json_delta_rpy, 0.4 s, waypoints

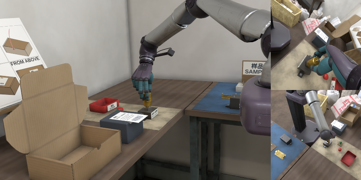R 557 -282 88, 0 0 -100, -4 100 0, 24, tips 15 25 124, 24 65 125, 6 64 125, -10 43 56, -22 42 51. Base. Camera 94 828 431, 41 -88 -25, -91 -41 -6

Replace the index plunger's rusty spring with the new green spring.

{"arm": {"position": {"x": 0.4, "y": -0.1, "z": 0.1}, "rotation": {"roll": 0.4, "pitch": -0.2, "yaw": -28.3}, "grip": 0.39, "thumb": {"thumb_x": -0.5, "thumb_y": -6.3, "thumb_z": 0.2}, "index": {"index_x": 0.1, "index_y": 8.1, "index_z": 0.0}, "middle": {"middle_x": -0.1, "middle_y": 9.3, "middle_z": 0.0}, "ring": {"ring_x": 0.1, "ring_y": -1.0, "ring_z": 3.1}, "little": {"little_x": 0.0, "little_y": -1.0, "little_z": 3.0}}, "base": {"forward": -0.2, "left": 0.1, "turn_left": 0.0}}
